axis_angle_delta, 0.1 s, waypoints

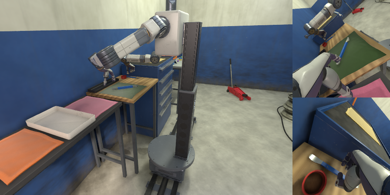R 590 -312 883, 0 0 -100, -10 -100 0, 12, tips 17 28 105, 18 65 107, 7 44 74, -10 40 66, -21 39 59. L 467 217 967, 0 0 -100, -2 100 0, 96, tips 15 12 123, 23 -106 124, 6 -106 125, -10 -40 66, -21 -39 60. Base. Camera -284 1140 1343, 39 -83 -41, -91 -41 -3

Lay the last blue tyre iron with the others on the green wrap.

right position: 0.0 0.0 0.0; rotation: -0.02 -0.12 0.99 0.4; gripper: 1.4; thumb: 0.0 -0.2 0.0; index: -0.1 0.2 0.0; middle: 0.0 0.0 0.1; ring: 0.0 0.0 0.1; little: 0.1 0.0 0.0
left position: 0.1 0.1 0.0; rotation: -0.05 0.62 0.78 0.5; thumb: 0.0 0.0 0.0; index: -0.1 0.0 0.0; middle: 0.0 0.0 0.0; ring: 0.0 0.0 0.0; little: 0.0 0.1 0.1
base: 0.0 0.0 -0.1
